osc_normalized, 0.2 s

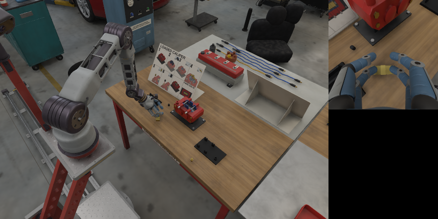R 642 59 56, 45 -44 -78, -69 -72 1, 29, tips 18 -23 147, 18 23 146, -18 23 147, -18 -23 146. Base. Camera -18 -668 1149, 47 48 -74, 71 -70 -1

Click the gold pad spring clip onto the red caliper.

[-0.003, 0.002, -0.090, 0.000, 0.000, 0.000, 0.53, 0.000, 0.000, 0.000, 0.000, 0.000, 0.000, 0.000, 0.000, 0.000, 0.000, 0.000, 0.000, 0.000, 0.000, 0.000]
